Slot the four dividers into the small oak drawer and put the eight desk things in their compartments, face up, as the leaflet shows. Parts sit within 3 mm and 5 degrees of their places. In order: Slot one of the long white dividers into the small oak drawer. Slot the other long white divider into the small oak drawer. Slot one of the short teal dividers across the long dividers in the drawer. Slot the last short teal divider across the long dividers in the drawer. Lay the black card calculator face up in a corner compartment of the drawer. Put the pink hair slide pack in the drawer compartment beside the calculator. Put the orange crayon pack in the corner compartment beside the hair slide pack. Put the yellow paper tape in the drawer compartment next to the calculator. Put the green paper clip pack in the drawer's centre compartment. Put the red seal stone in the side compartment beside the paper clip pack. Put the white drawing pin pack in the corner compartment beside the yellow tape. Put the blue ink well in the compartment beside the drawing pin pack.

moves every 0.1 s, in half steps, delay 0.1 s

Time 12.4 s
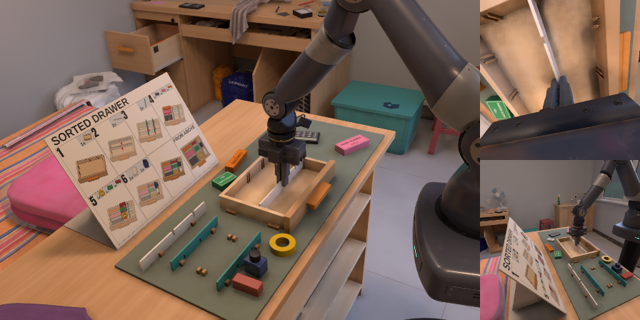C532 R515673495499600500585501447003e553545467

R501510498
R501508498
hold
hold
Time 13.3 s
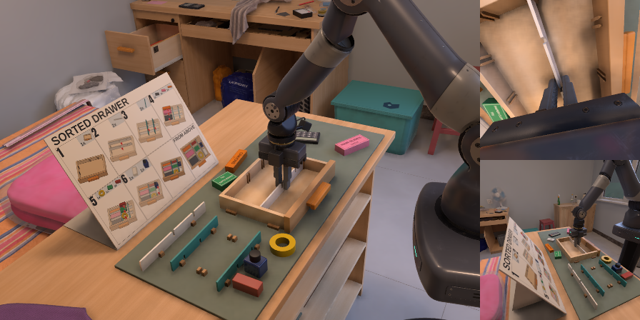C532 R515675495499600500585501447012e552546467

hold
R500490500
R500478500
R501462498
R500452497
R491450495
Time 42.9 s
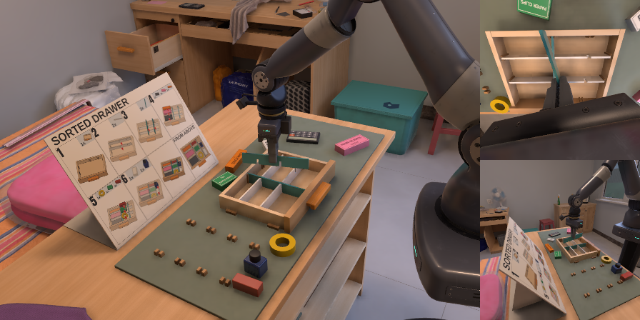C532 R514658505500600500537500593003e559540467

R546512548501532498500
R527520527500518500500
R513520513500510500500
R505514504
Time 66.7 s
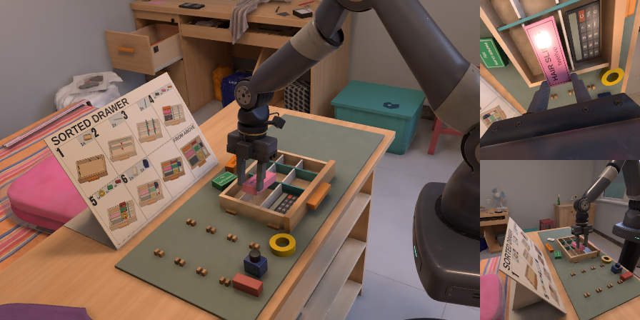C532 R495661476491598485585500447041e550542457

R503518500
R502524501
R502526501
R501526498
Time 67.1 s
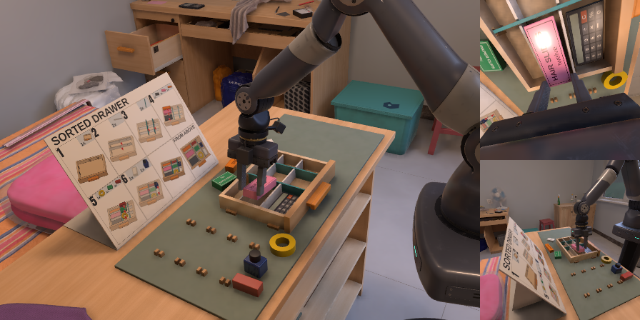C532 R495665476491598485585500447041e548544458

R501522498
R503514500
R502506501
R502502501
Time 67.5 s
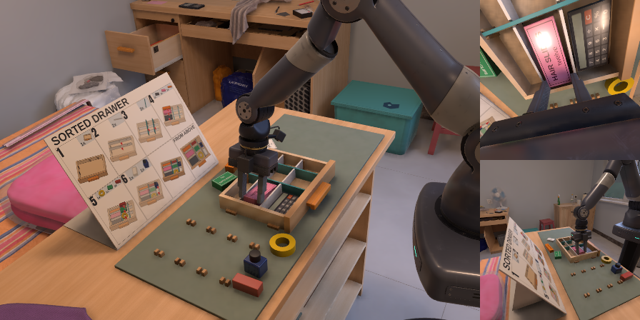C532 R495670476491598485585500447041e546547460

hold
hold
R501500498500500500510
R501500498500500500509
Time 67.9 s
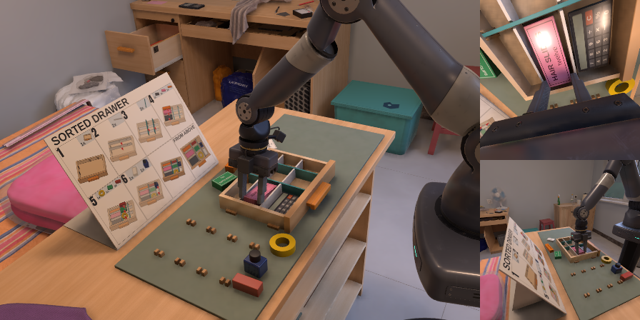C532 R495670477491599486585500447041e546547460

hold
hold
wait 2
R502490501
R502480501
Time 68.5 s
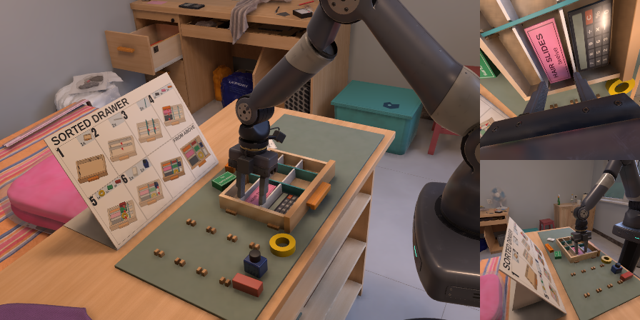C532 R495670476491599486585500447050e546547460

R500468503
R498462509
R491470529504498498500
R484480557505494497493
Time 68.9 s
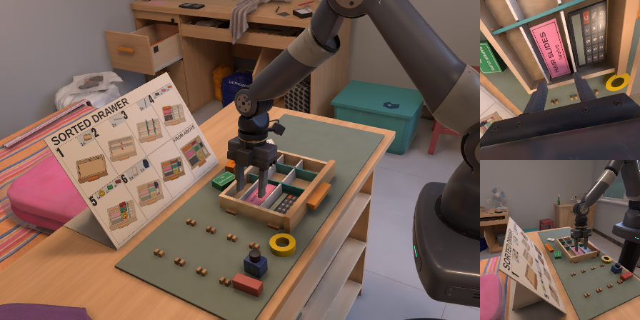C532 R494663478491599486585500447050e549544459

R474492585507492495500
R466498610509490495500
R463502620512490495500
R462502622512490495500
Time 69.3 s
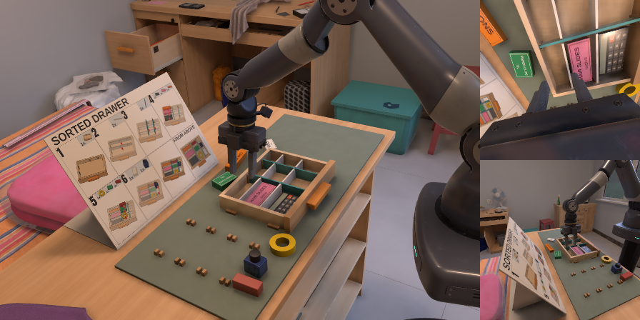C532 R488662499495600492588500453043e545554468

R465506608512490495500
R474510588511492496500
R483520558507496498500
R491528529503498500500
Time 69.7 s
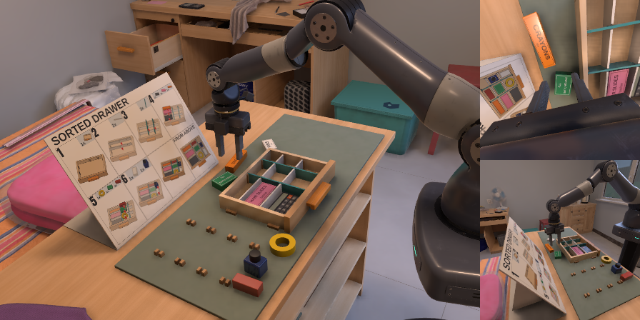C532 R481664521500600499591500458043e540569476

R497524510503498500500
R500516503
hold
hold
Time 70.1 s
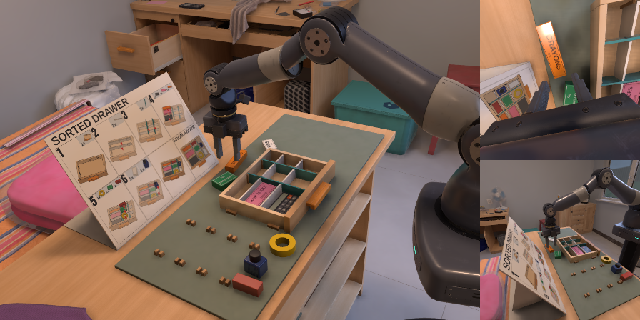C532 R480669523500600500591500459043e539572477

hold
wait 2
R500498497
hold
hold
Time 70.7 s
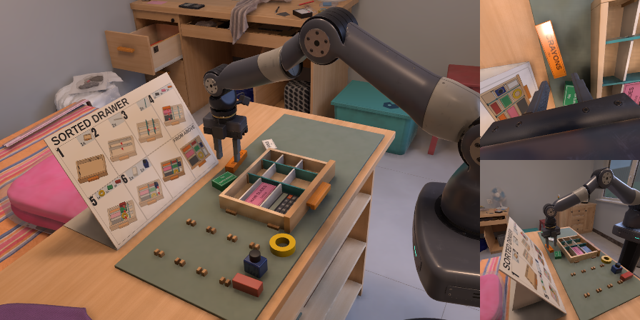C532 R479668523500600501591500459043e539572477

hold
R503502500
R503508500
R503514500
R501518498
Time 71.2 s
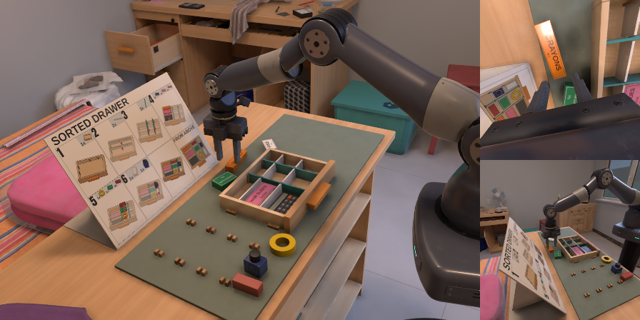C532 R480670523500600500591500459043e539573477

R501522498
R501522498
R503516500
R502508501
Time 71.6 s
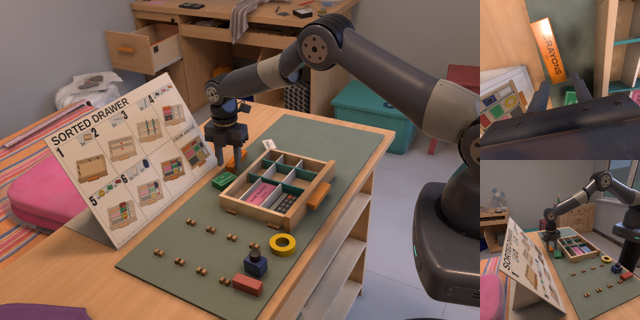C532 R480675523500600500591500459043e538575478

R500502500
hold
R501498498500500500480
hold
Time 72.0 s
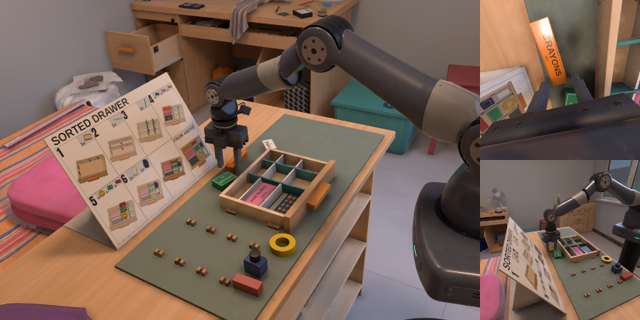C532 R480676523500600500591500459040e538576478

hold
hold
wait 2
R503490500500500500495
R503480500
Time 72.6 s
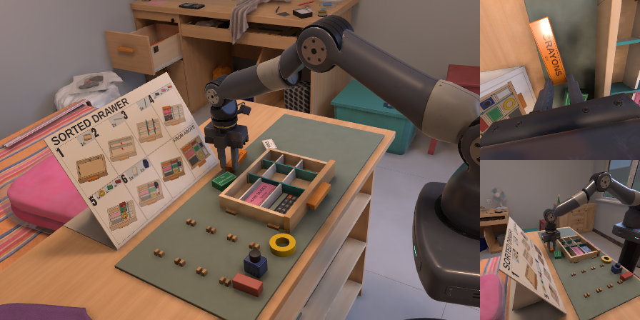C532 R480676523500600500591500459026e538576478

R500462500
R500448500
R501438498
R503440497500498500500
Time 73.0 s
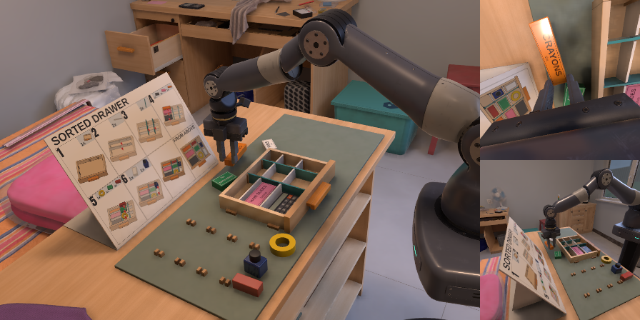C532 R480667523500600500591500459026e540570477

R504454495499486502500
R505470491497470500500
R510482485494450501500
R512494479493432502500
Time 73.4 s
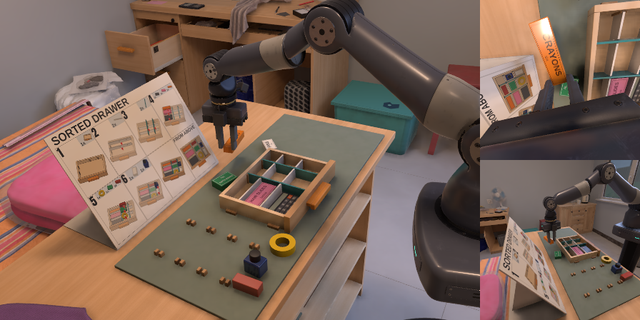C532 R480658522500600500595500469026e541566476

R516498477493418502500
R517498473493412499500
R519498471493410496500
R519498474493408496500
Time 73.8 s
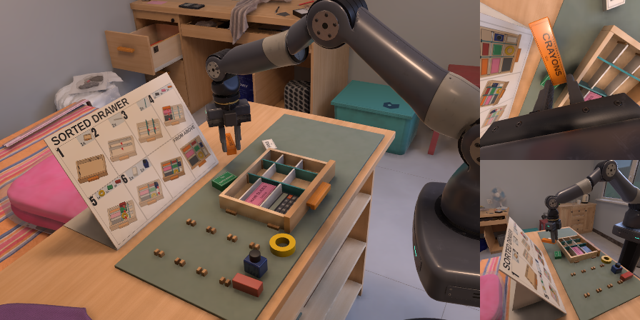C532 R483658516502600494593500535026e542563474

R519498474494408495500
R520496475495408493500
R519498477495410493500
R519498477495410493500
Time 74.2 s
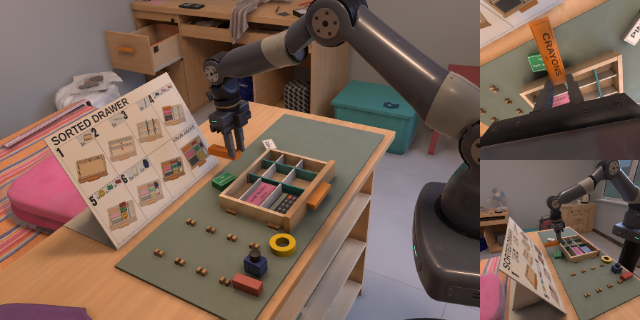C532 R487658511510599494555499583026e542561472

R519498477498410493500
R518498478501410493500
R518498478504408493500
R517496480504410493500
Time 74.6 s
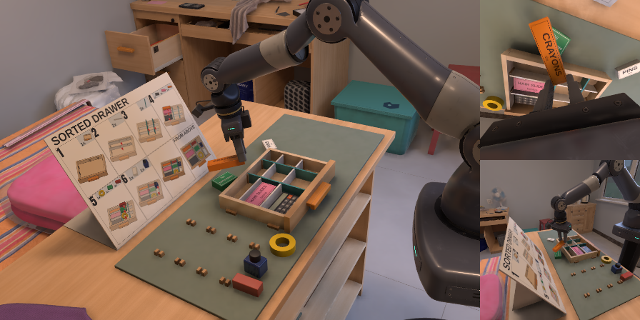C532 R491658506518598504481499598026e542556465

R515498482502414494500
R514498483504418495500
R510498485505434497500
R506498489504452498500
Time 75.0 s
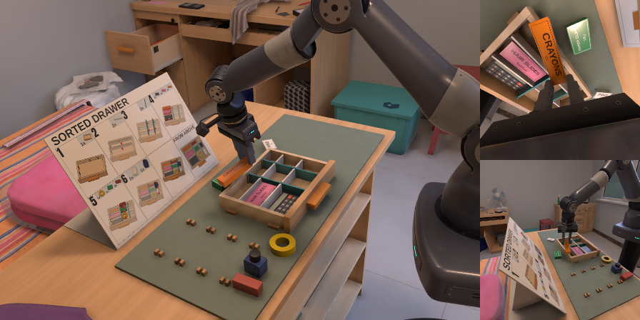C532 R494658503517597517431499572026e543550461

R505504494501474498500
R504506498500490500500
hold
hold
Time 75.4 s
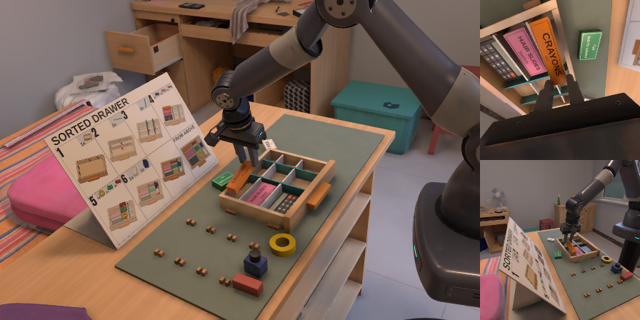C532 R495659501513597522415499553026e544548458

hold
R503502500
R503506500
R501512498
R500518500
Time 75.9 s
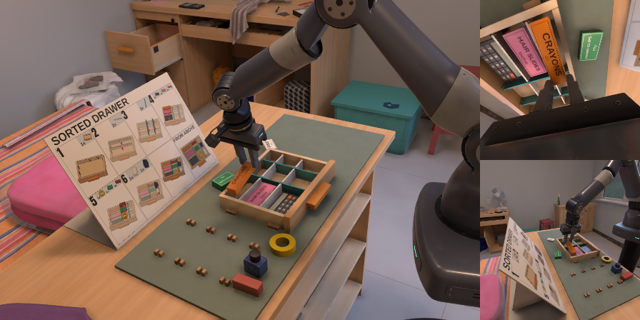C532 R495660501513597522416499554026e544549459

R502524501
R503528500
R503526500
R503522500
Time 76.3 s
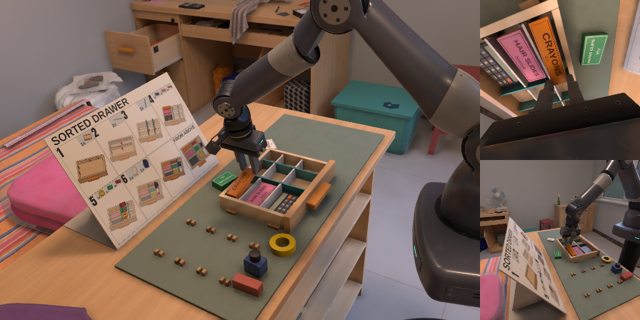C532 R495665501513597522416499554026e542552460

R503514500
R501506498500498500500
R500502500
hold
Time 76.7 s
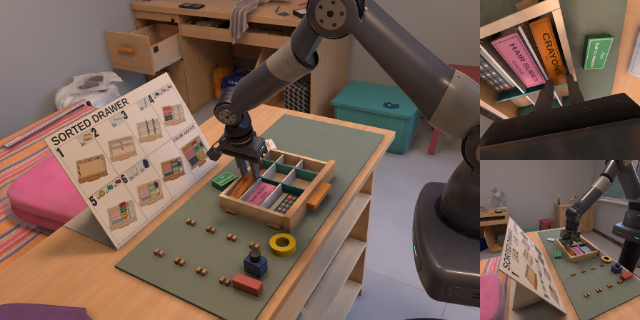C532 R495668501513597522415499553026e541553460

hold
hold
R503498500500500500510
R503498500500500500509
hold
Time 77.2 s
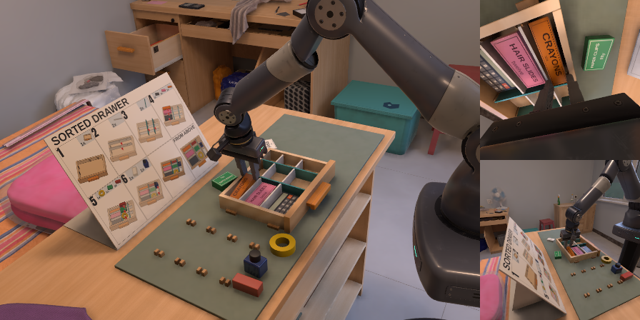C532 R495669501513597522415499553029e540554460

hold
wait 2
R501490498
R501480498
R504472493499502502500
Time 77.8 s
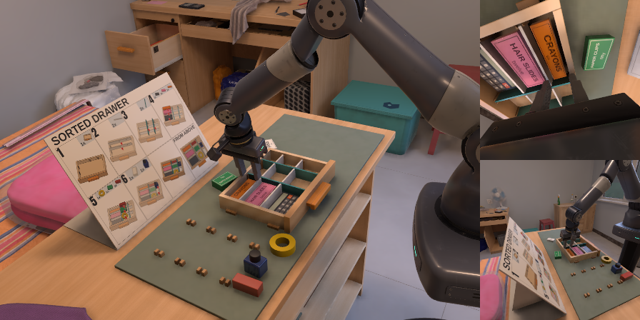C532 R495668501513597522415499553035e541553460

R507468482499506502500
R514476455495514503500
R521488424492522506493
R530496395490528510500
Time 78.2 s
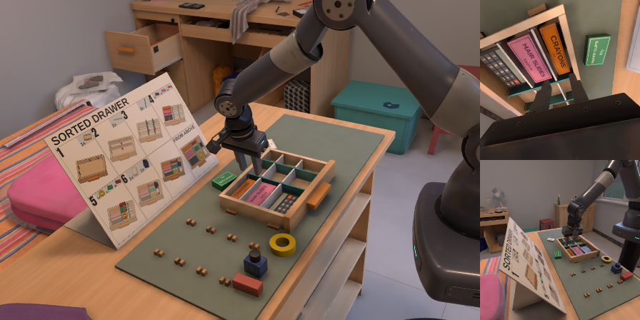C532 R497662494512598518419499559035e544546455

R535498373487534510500
R537498367485538511500
R536500369486538514500
R532502383489532514500
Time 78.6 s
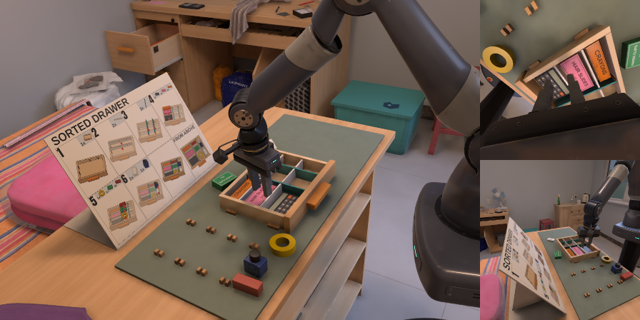C532 R504662467507600507438499578028e550537444

R525508404491526511500
R517520436494518508500
R511528465496510505500
R506526487
